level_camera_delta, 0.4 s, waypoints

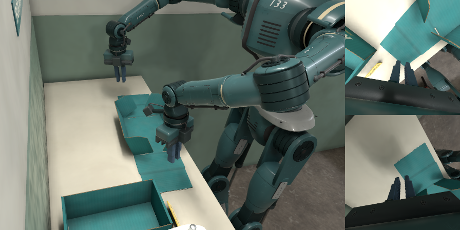R -166 593 1187, 8 100 3, 99 -8 -9, 13. L 53 591 708, 5 100 1, 64 -4 77, 13. Base. Camera 694, 4 54 84, 100 -8 0

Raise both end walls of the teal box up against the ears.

R487568555495435504500 L557570455497541509500 B500500500
